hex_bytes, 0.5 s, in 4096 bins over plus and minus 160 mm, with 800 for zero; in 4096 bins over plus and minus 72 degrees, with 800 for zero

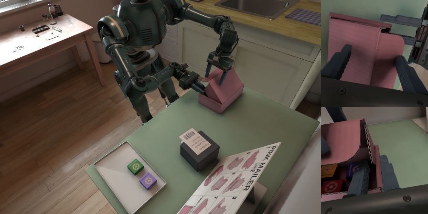R 172 689 782, 70 19 -69, -69 -8 -72, 20. L 220 633 803, -20 98 -9, -68 -7 73, 73. Base. Camera 783, -5 71 70, 100 7 0

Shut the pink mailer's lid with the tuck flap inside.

807A4C63881575880BD1E80080080080080080055D800800800
